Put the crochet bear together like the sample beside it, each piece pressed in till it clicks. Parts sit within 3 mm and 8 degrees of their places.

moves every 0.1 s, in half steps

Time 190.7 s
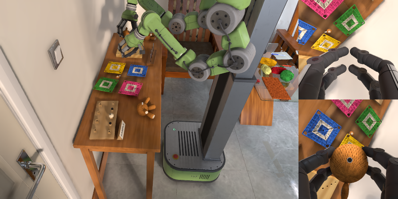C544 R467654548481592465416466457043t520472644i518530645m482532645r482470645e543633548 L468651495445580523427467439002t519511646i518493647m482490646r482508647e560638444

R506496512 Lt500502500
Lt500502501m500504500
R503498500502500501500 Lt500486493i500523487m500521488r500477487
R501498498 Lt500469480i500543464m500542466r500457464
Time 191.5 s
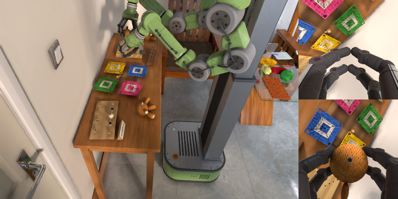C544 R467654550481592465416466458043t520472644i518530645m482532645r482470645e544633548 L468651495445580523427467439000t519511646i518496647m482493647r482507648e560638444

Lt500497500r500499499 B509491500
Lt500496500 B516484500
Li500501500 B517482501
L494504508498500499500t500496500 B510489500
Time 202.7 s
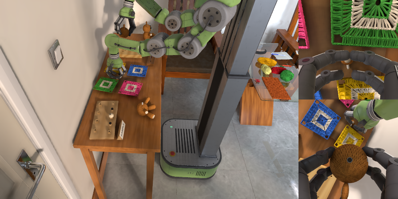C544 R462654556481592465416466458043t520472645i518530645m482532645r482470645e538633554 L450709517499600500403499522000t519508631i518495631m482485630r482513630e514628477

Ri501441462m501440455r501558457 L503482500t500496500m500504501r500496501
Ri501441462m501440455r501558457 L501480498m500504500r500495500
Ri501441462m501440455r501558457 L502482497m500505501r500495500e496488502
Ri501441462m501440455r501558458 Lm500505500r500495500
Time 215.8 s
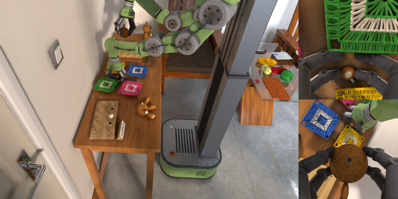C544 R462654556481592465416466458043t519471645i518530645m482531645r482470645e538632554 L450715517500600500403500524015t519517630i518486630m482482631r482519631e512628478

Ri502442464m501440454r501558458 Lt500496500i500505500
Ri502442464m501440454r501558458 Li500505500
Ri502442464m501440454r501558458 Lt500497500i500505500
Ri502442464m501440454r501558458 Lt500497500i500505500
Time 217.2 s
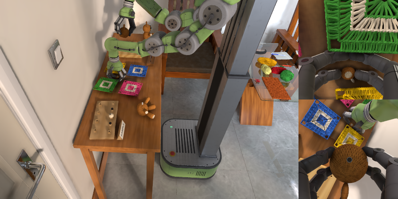C544 R462654556481592465416466458043t519471645i518530645m482531645r482470645e538632554 L450715517500600500403501524000t519508631i518495631m482481630r482519630e512627478

Ri502442464m501440454r501558458 L504490498
Ri502442464m501440454r501558458 L502486497
Ri502442464m501440454r501558458
Ri502442464m501440454r501558458
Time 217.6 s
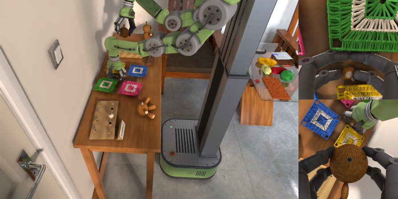C544 R462654556481592465416466458043t519471645i518530645m482531645r482470645e539632554 L450714517500600500403500524000t519508630i518496630m482483629r482518629e513628477

Ri502442464m501440454r501558458
Ri502442464m501440454r501558458
Ri502442464m501440454r501558458
Ri502442464m501440454r501558458 Lt500499499i500503499m500501500r500498500
Ri502442464m501440454r501558458
Ri502442464m501440454r501558458
Ri502442464m501440454r501558458
Ri502442464m501440454r501558458
Ri502442464m501440454r501558458
Ri502442464m501440454r501558458 Li500502498
Ri502442464m501440454r501558458 Lt500499499
Ri502442464m501440454r501558458
Ri502442464m501440454r501558458 Li500502499
Ri502442464m501440453r501558458
Ri502442464m501440453r501558458
Ri502442464m501440453r501558458
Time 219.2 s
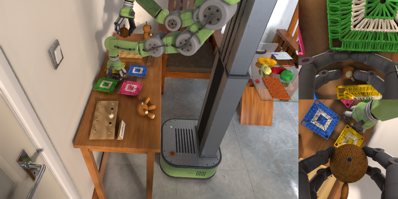C544 R462654556481592465416466458043t519471645i518530645m482531645r482470645e539632554 L450714517500600500403501524000t519509630i518496630m482482630r482517630e512628477

Ri502442464m501440454r501558458
Ri502442464m501440454r501558458
Ri502442464m501440454r501558458
Ri502442464m501440454r501558458
Ri502442464m501440454r501558458
Ri502442464m501440454r501558458
Ri502442464m501440454r501558458
Ri502442464m501440454r501558458
Ri502442465m501440454r501558458
Ri502442465m501440454r501558458
Ri502442464m501440454r501558458
Ri502442464m501440454r501558458
Ri502442464m501440454r501558458
Ri502442464m501440454r501558458
Ri502442464m501440454r501558458
Ri502442464m501440454r501558458
Ri502442465m501440454r501558458
Ri502442465m501440454r501558458
Ri502442464m501440454r501558458
Ri502442464m501440454r501558458
Ri502442464m501440454r501558458
Ri502442465m501440454r501558458
Ri502442465m501440454r501558458
Ri502442464m501440454r501558458
Ri502442464m501440454r501558458
Ri502442464m501440454r501558458
Ri502442464m501440453r501558457
Ri502442464m501440453r501558457
Ri502442464m501440453r501558457
Ri502442464m501440453r501558457
Ri502442464m501440453r501558457
Ri502442464m501440453r501558457
Ri502442464m501440453r501558457
Ri502442464m501441453r501558457
Ri502442464m501441453r501558457
Ri502442465m501441454r501558458
Ri502442465m501441454r501558458
Ri502442464m501441454r501558458
Ri502442464m501441454r501558458
Ri502442464m501441454r501558458
Ri502442464m501441454r501558458
Ri502442465m501441454r501558458
Ri502442465m501441454r501558458
Ri502442464m501441454r501558458
Ri502442464m501441454r501558458
Ri502442464m501441454r501558458
Ri502442465m501441454r501558458
Ri502442465m501441454r501558458
Ri502442464m501441454r501558458
Ri502442464m501441454r501558458
Ri502442464m501441454r501558458
Ri502442465m501441454r502558458
Ri502442465m501441454r502558458 L503496500499500502500
Ri502442464m501441454r502558457 L504496498495500504500
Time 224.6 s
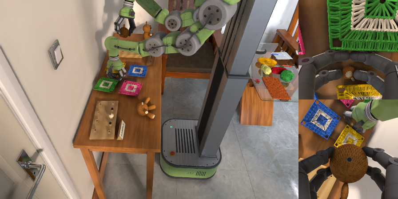C544 R462654556481592465416466458043t519471645i518530645m482531645r482470645e539632554 L450713517500600499403500524000t519509630i518496630m482482630r482517630e513628477

Ri502442464m501441454r502558458 L505492496488500503500
Ri502442464m501441454r502558457 L508490496479500505500
Ri502442464m501441454r502558457 L504484495478500506500
Ri502442464m501441454r502558457 L503484492482500504500
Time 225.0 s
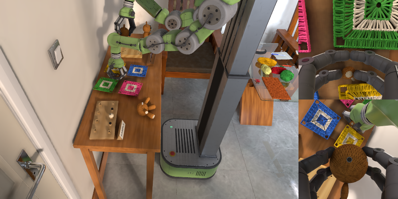C544 R462654556481592465416466458043t519471645i518530645m482531645r482470645e539632554 L451711516496599486403500524000t519509630i518496630m482482630r482517630e513626481

Ri502442464m501441454r502558457 L500480483492500501500
Ri502442464m501441454r502558457 L499474477503500500500
Ri502442464m501441454r502558457 L495466462508500499500
Ri502442464m501441454r502558457 L491460444511500498500
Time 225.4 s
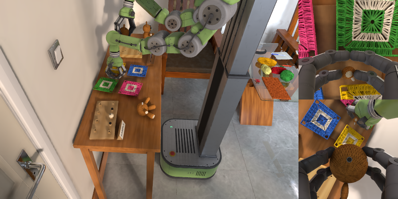C544 R462654556481592465416466458043t519471645i518530645m482531645r482470645e538632554 L450706510496599488403499524000t519509630i518496630m482482630r482517630e515626478

Ri502442464m501441454r502558457 L490458436504508501500
Ri502442464m501441454r502558457 L492462435491518506500
Ri502442464m501441454r502558457 L497470446482524512500
Ri502442464m501441454r502558457 L503482458475524514500
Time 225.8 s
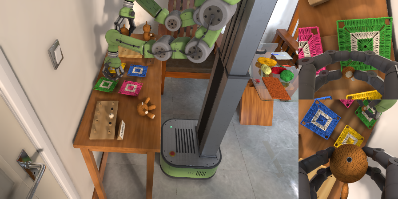C544 R462654556481592465416466458043t519471645i518530645m482531645r482470645e538632554 L448699498489598483407496536000t519509630i518496630m482482630r482517630e520628470

Ri502442464m501441454r502558457 L506488467472526515500
Ri502442464m501441454r502558457 L505490472472526515500
Ri502442464m501441454r502558457 L505490472474526516500
Ri502442464m501441454r502558457 L507490470474526516500
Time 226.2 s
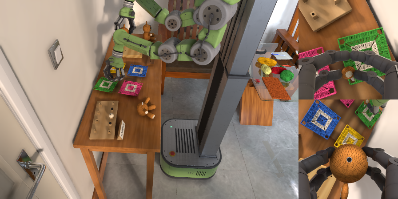C544 R462654556481592465416466458043t519471645i518530645m482531645r482470645e538632554 L448697493476592470414495552000t519509630i518496630m482482630r482517630e527631469

Ri502442464m501441454r502558457 L507490470474526516500
Ri502442464m501441454r502558457 L505490472474526516500
Ri502442464m501441454r502558457 L507492470474526516500
Ri502442464m501441454r502558457 L505492469474526516500
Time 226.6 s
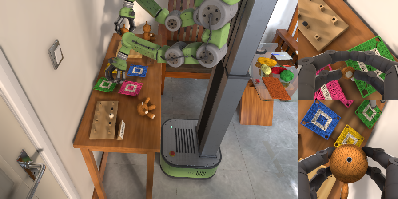C544 R462654556481592465416466458043t519471645i518530645m482531645r482470645e538632554 L448695486460582460426497568000t519509630i518496630m482482630r482517630e535634466

Ri502442464m501441454r502558457 L505490469474526516500
Ri502442464m501441454r502558457 L505492469474526516500
Ri502442464m501441454r502558457 L507492470474526516500
Ri502442464m501441454r502558457 L507492470474526516500
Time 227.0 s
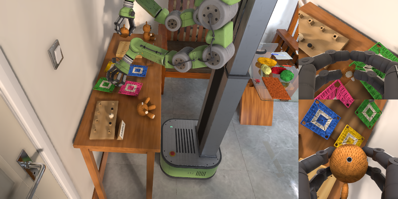C544 R462654556481592465416466458043t519471645i518530645m482531645r482470645e538632554 L448692479441567455442504582000t519509630i518496630m482482630r482517630e544638461

Ri502442464m501441454r502558457 L506492467474526516500
Ri502442464m501441454r502558457 L506492467474526516500
Ri502442464m501441454r502558457 L506490467473526517500
Ri502442464m501441454r502558457 L505490469473526517500
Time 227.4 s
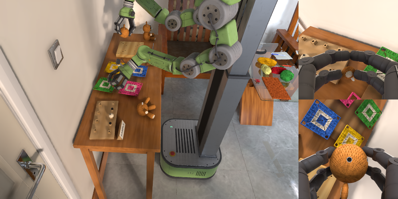C544 R462654556481592465416466458043t519471645i518530645m482531645r482470645e538632554 L449690473426551456458515589000t519509630i518496630m482482630r482517630e553641454

Ri502442464m501441454r502558457 L506492467474526516500
Ri502442464m501441454r502558457 L506492467474526516500
Ri502442464m501441454r502558457 L505492466474526516500
Ri502442464m501441454r502558457 L503492468474526516500
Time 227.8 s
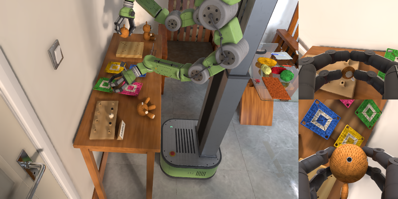C544 R462654556481592465416466458043t519471645i518530645m482531645r482470645e538632554 L449688467414535464473528592000t519509630i518496630m482482630r482517630e562643447

Ri502442464m501441454r502558457 L503494468474526516500
Ri502442464m501441454r502558457 L506496467476526517500
Ri502442464m501441454r502558457 L507508470477524515500
Ri502442464m501440454r502558457 L505528476481520513500
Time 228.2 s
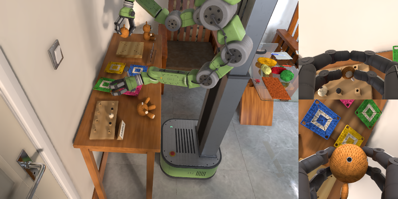C544 R462654556481592465416466458043t519471645i518530645m482531645r482470645e538632555 L449689461405520475485542590000t519509630i518496630m482482630r482517630e570645441

Ri502442464m501440454r502558457 L503540485487514508500
Ri502442464m501440454r502558457 L502542494
Ri502442464m501440454r502558457 L501532498499502502500
Ri502442464m501440454r502558457 L501520498
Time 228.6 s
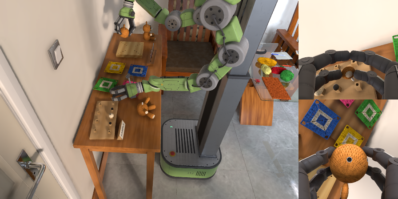C544 R462654556481592465416466458043t519471645i518530645m482531645r482470645e538632555 L449696460404516479488545589000t519509630i518496630m482482630r482517630e570649442

Ri502442464m501440454r502558457 L501510498
Ri502442464m501440454r502558457
Ri502442464m501440454r502558457
Ri502442464m501440454r502558457
Ri502442464m501440454r502558457
Ri502442464m501440454r502558457
Ri502442464m501440454r502558457
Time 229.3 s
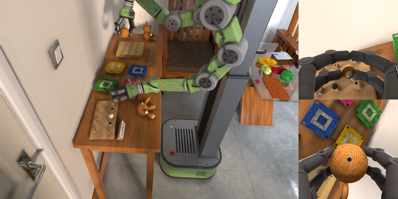C544 R462654556481592465416466458043t519471645i518530645m482531645r482470645e538632555 L449697460404516479488545589000t519509630i518496630m482482630r482517630e570649442

Ri502442464m501440454r502558457 L502498501
Ri502442464m501440454r502558457
Ri502442464m501440454r502558457
Ri502442464m501440454r502558457
Ri502442464m501440454r502558457
Ri502442464m501440454r502558457
Ri502442464m501440454r502558457
Ri502442464m501440454r502558457
Ri502442464m501440454r502558457
Ri502442464m501440454r502558457
Ri502442464m501440454r502558457
Ri502442464m501440454r502558457
Ri502442464m501440454r502558457
Ri502442464m501440454r502558457
Ri502442464m501440454r502558457
Ri502442464m501440454r502558457
Ri502442464m501440454r502558457
Ri502442464m501440454r502558457
Ri502442464m501440454r502558457
Ri502442464m501440454r502558457
Ri502442464m501440454r502558457
Ri502442464m501440454r502558457
Ri502442464m501440454r502558457
Ri502442464m501440454r502558457
Ri502442464m501440454r502558457
Ri502442464m501440454r502558457
Ri502442464m501440454r502558457 L501500498
Ri502442464m501440454r502558457 L501502498
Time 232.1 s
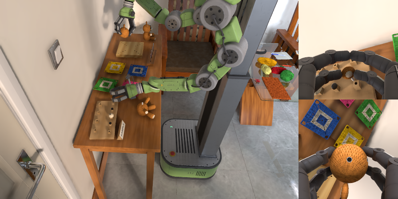C544 R462654556481592465416466458043t519471645i518530645m482531645r482470645e538632555 L449697460404516479488545589000t519509630i518496630m482482630r482517630e569649442

Ri502442464m501440454r502558457 L501504498
Ri502442464m501440454r502558457 L500508500
Ri502442464m501440454r502558457 L500512500
Ri502442464m501440454r502558457 L500510500
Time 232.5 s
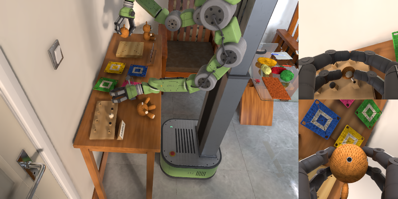C544 R462654556481592465416466458043t519471645i518530645m482531645r482470645e538632555 L449699460404516479488545589000t519509630i518496630m482482630r482517630e569650443

Ri502442464m501440454r502558457 L501508498
Ri502442464m501440454r502558457 L501504498
Ri502442464m501440454r502558457
Ri502442464m501440454r502558457 L503500500
Ri502442464m501440454r502558457
Ri502442464m501440454r502558457
Ri502442464m501440454r502558457
Ri502442464m501440454r502558457
Ri502442464m501440454r502558457 L501500498
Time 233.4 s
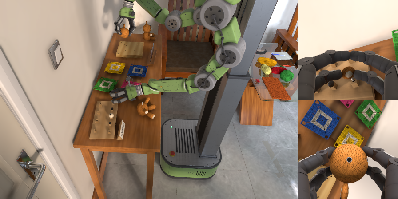C544 R462654556481592465416466458043t519471645i518530645m482531645r482470645e538632555 L449700460404516479488545589000t519509630i518496630m482482630r482517630e568650443

Ri502442464m501440454r502558457 L501502498
Ri502442464m501440454r502558457 L503504500
Ri502442464m501440454r502558457 L503504500
Ri502442464m501440454r502558457 L502502501
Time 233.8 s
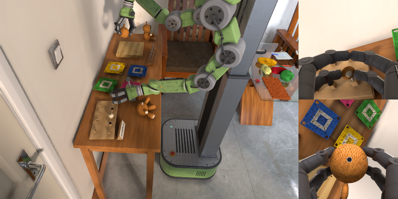C544 R462654556481592465416466458043t519471645i518530645m482531645r482470645e538632555 L449701460404517479488545589000t519509630i518496630m482482630r482517630e568650443

Ri502442464m501440454r502558457 L502502501
Ri502442464m501440454r502558457
Ri502442464m501440454r502558457
Ri502442464m501440454r502558457
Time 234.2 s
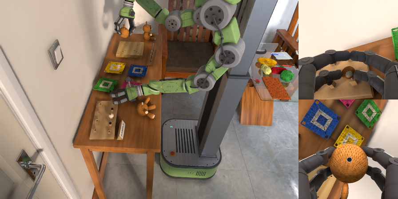C544 R462654556481592465416466458043t519471645i518530645m482531645r482470645e538632555 L449702460404516479488545589000t519509630i518496630m482482630r482517630e568651443

Ri502442464m501440454r502558457 L501498498
Ri502442465m501440455r502558457
Ri502442465m501440455r502558457 Lt500499500i500501499r500499499
Ri502442465m501440455r502558457 Lt500505501i500493501m500498501r500502500
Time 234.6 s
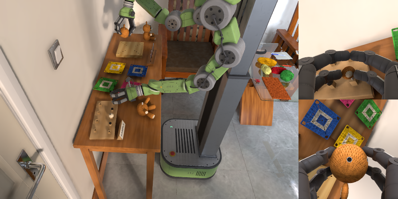C544 R462654556481592465416466458043t519471645i518530645m482531645r482470645e538632555 L449702460404516479488545589000t519509630i518496630m482482630r482517630e568651443

Ri502442464m501440455r502558457 Lt500513501i500484501m500495501r500506500
Ri502441464m501440455r502558457 Lt500515501i500481501m500493501r500507501
Ri502442464m501440455r502558457 Lt500511500i500486500
Ri502442464m501440455r502558457 Lm500497500
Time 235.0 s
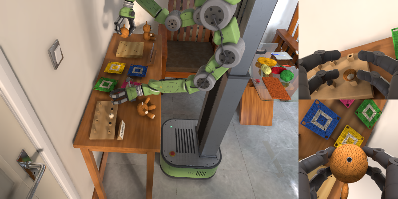C544 R462654556481592465416466458043t519471645i518530645m482531645r482470645e538632555 L449702460404516479488545589029t519523631i518478631m482477631r482524631e568651443

Ri502442464m501440455r502558457 Lr500501500
Ri502442464m501440455r502558457
Ri502442464m501440455r502558457
Ri502442464m501440455r502558457
Ri502442464m501440455r502558457
Ri502442464m501440455r502558457
Ri502442464m501440455r502558457
Ri502442464m501440455r502558457
Ri502442464m501440455r502558457
Ri502442464m501440455r502558457
Ri502442464m501440455r502558457
Ri502442464m501440455r502558457
Ri502442464m501440455r502558457
Ri502442464m501440455r502558457
Ri502442464m501440455r502558457
Ri502442464m501440455r502558457
Ri502442464m501440455r502558457
Ri502442464m501440455r502558457 L503498500
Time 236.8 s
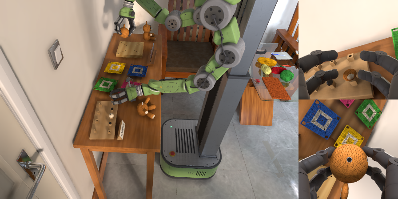C544 R462654556481592465416466458043t519471645i518530645m482531645r482470645e538632555 L449702460404516479488545589034t519525631i518476631m482476631r482525631e568651443

Ri502442464m501440455r502558457 L504496501
Ri502442464m501440455r502558457 L510490503
Ri502442464m501440455r502558457 L518484503
Ri502442464m501440455r502558457 L520472502
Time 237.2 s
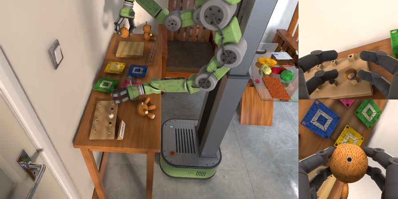C544 R462654556481592465416466458043t519471645i518530645m482531645r482470645e538632555 L451700460404517479489545589034t519525631i518476631m482476631r482525631e569650442

Ri502442464m501440455r502558457 L518450503
Ri502442464m501440455r502558457 L513434502
Ri502442464m501440455r502558457 L512432501
Ri502442464m501440455r502558457 L510444500
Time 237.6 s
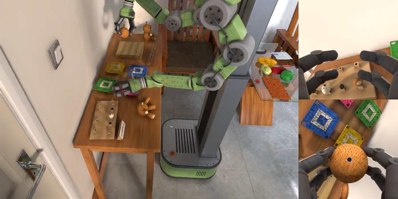C544 R462654556481592465416466458043t519471645i518530645m482531645r482470645e538632555 L454687461404517479489545589034t519525631i518476631m482476631r482525631e575646439

Ri502442464m501440455r502558457 L507460500
Ri502442464m501440455r502558457 L503476500
Ri502442464m501440455r502558457
Ri502442464m501440455r502558457
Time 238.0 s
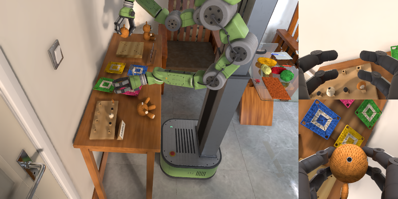C544 R462654556481592465416466458043t519471645i518530645m482531645r482470645e538632555 L454683461404517479488545589034t519525631i518476631m482476631r482525631e576644438

Ri502442464m501440455r502558457
Ri502442464m501440455r502558457
Ri502442464m501440455r502558457 Lt500501502i500498502m500498502r500501502
Ri502442464m501440455r502558457 Lt500510509i500489509m500489509r500511509
Ri502442464m501440455r502558457 Lt500526516i500472516m500472516r500528516
Ri502442464m501440455r502558457 Lt500538514i500459514m500459514r500541514
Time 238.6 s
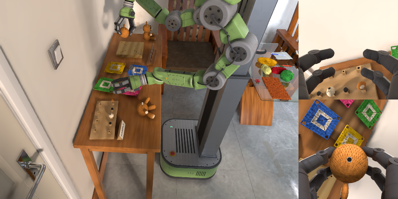C544 R462654556481592465416466458043t519471645i518530645m482531645r482470645e538632555 L454683461404516479488545589057t519537641i518464641m482463641r482537641e576644438

Ri502442464m501440455r502558457 Lt499536506i500463506m500463506r500537506
Ri502442464m501440455r502558457 Lt499523500i500478500m500478500
Ri502442464m501440455r502558457 L503498500
Ri502442464m501440455r502558457
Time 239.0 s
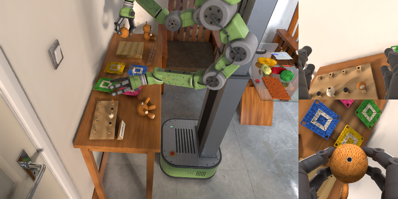C544 R462654556481592465416466458043t519471645i518530645m482531645r482470645e538632555 L454683461404516479488545589126t518574647i518426647m482426647r482573647e576644438

Ri502442464m501440455r502558457 Li500499500r500501500
Ri502442464m501440455r502558457 L502498501500498500500t500494500i500505500m500505500r500495500
Ri502442464m501440455r502558457 L500498500502496497500t500488500i500511500m500511500r500489500
Ri502442464m501440455r502558457 L500496500506492495500i500511500m500512500r500489500
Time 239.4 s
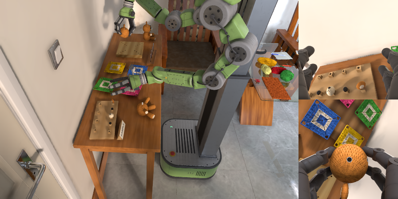C544 R462654556481592465416466458043t519471645i518530645m482531645r482470645e538632555 L454683461404518477487544589115t518565647i518434647m482434647r482565647e576644438

Ri502442464m501440455r502558457 L500496500510486490500t500491499i500511499m500511499r500490499
Ri502442464m501440455r502558457 L499494502513480485500t500494500i500511500m500511500r500490500
Ri502442464m501440455r502558456 L498492503517476480500t500495500i500511500m500511500r500489500
Ri502442464m501440455r502558456 L496494502519474477500t500495500i500512500m500512500r500488500
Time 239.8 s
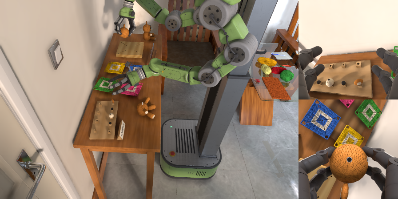C544 R462654556481592465416466458043t519471645i518530645m482531645r482470645e538632555 L454682461411531466479537590093t518557647i518448647m482448647r482553647e571642440

Ri502442464m501440455r502558457 L495494504521474478500t500494500i500511500m500512500r500489500
Ri502441464m501440455r502558457 L498494503521474478500t500492500i500512500m500512500r500489500
Ri502441464m501440455r502558457 L498492503519474477500t500492500i500512500m500512500r500488500
Ri502441464m501440455r502558457 L496494502519474477500t500491500i500512500m500512500r500488500
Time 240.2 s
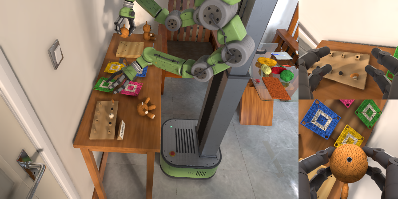C544 R462654556481592465416466458043t519471645i518530645m482531645r482470645e538632554 L453682462423548458469530590073t518549647i518460647m482461647r482541647e564639445

Ri502441464m501440455r502558457 L494494501519474477500t500491500i500512500m500512500r500488500
Ri502441464m501440455r502558457 L496496502519472477500t500491500i500512500m500512500r500488500
Ri502441464m501440455r502558457 L496496502519472477500t500490500i500512500m500512500r500488500
Ri502441464m501440455r502558457 L494496501518474478500t500488500i500506500m500505500r500489500
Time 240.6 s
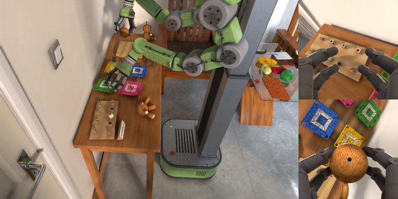C544 R462654556481592465416466458043t519471645i518530645m482531645r482470645e538633554 L452682462444567452454523586044t518535647i518476647m482476647r482525647e554635451

Ri502441464m502440455r502558457 L496498499519474477500t500488500i500506500m500505500r500494500
Ri502441464m502440455r502558457 L496498499521474478500t500487500i500504500m500503500r500496500
Ri502441464m502440455r502558457 L496500499521474478500t500495499i500509498m500509498r500492498
Ri502441464m502440455r502558457 L496502499518474478500t500481492i500529487m500529487r500472487
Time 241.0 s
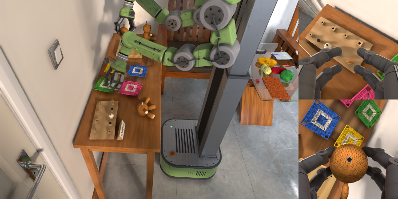C544 R462654556481592465416466458043t519471645i518530645m482531645r482470645e538633554 L451682462465581454442520579023t518522646i518483646m482483646r482516646e544631456

Ri502441464m502440455r502558457 L494502498518472478500t500497499i500502499m500502499r500498499
Ri502441464m502440455r502558457 L496504499519472477500t500500502i500492503m500492503r500508503
Ri502441464m502440455r502558457 L496504499521474478500t500506504r500513505
Ri502441464m502440455r502558457 L496504499520474480500
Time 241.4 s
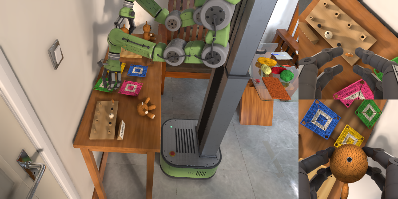C544 R462654556481592465416466458043t519471645i518530645m482531645r482470645e538633554 L451684463487591461431520569021t518519647i518482646m482482646r482518646e532627458

Ri502441464m502440455r502558457 L497506498518474478500
Ri502441464m502440455r502558457 L494504498518476478500
Ri502441464m502440455r502558457 L497504498518478481500
Ri502441464m502440455r502558457 L497504498515482486500
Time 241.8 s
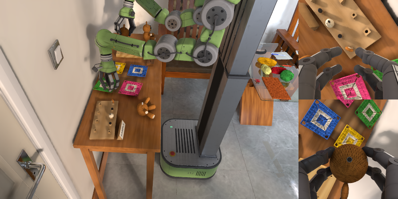C544 R462654556481592465416466458043t519471645i518530645m482531645r482470645e538633554 L450685463507596471423523560023t518519647i518481647m482481647r482519647e521622459

Ri502441464m502440455r502558457 L500504497509488491500
Ri502441464m502440455r502558457 L501500498504484498500
Ri502441464m502440455r502558457 L503498500499468504500
Ri502441464m502440455r502558457 L501498498495446514500
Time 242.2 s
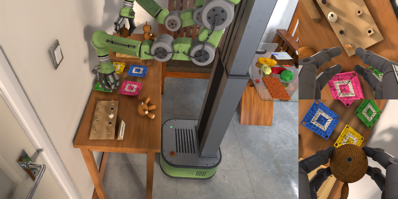C544 R462654556481592465416466458043t519471645i518530645m482531645r482470645e539632554 L450685463512596475414522545023t518519647i518481647m482481647r482519647e517621458

Ri502441464m502440455r502558457 L501500498490422520500
Ri502441464m502440455r502558457 L503500500489406526500
Ri502441464m502440455r502558457 L503498500487400528500
Ri502441464m502440455r502558457 L504500498489398526500
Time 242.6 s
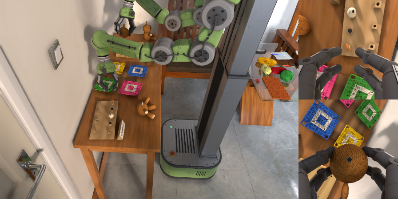C544 R462654556481592465416466458043t519471645i518530645m482531645r482470645e538632554 L450686463511596475402506480023t518519647i518481647m482481647r482519647e518625458

Ri502441464m502440455r502558457 L501498498489398526500
R502498497i502441464m502440455r502558456 L501498498489398526500
R501498496i502441464m502440455r502558456 L501498498489398526500
R497500490501498498500i502441464m502440455r502558457 L503500500489398526500
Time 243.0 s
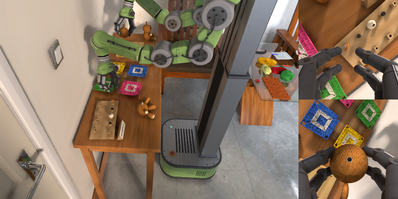C544 R462654556481592465416466458043t519471645i518530645m482531645r482470645e538633554 L450686463511596475442486420023t518519647i518481647m482481647r482519647e517629458

R493502485501496498500i502441464m502440455r502558457e492490497 L501498498489398526500
R491504479501494498500i502441464m502440455r502558457e489488495 L501498498489398526500
R490508473501492496500i502441464m502440455r502558457e487488493 L504500498489398526500
R485508467502490494500i502441464m502440455r502558457e479488492 L503500500489398526500e496502502
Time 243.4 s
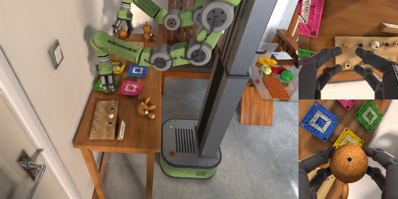C544 R460656552484592465417469454043t519471645i518530645m482531645r482470645e537631553 L450686463511596475504474403023t518519647i518481647m482481647r482519647e517634458

R482510460502488494500i502441464m502440455r502558457e475488490 L501498498489398526500
R478512455504488495500i502441464m502440455r502558457 L501498498487398528500
R479516450502486494500i502441464m502440455r502558457 L504500498489398526500
R475512450502486494500i502441464m502440455r502558457 L503496500489398526500
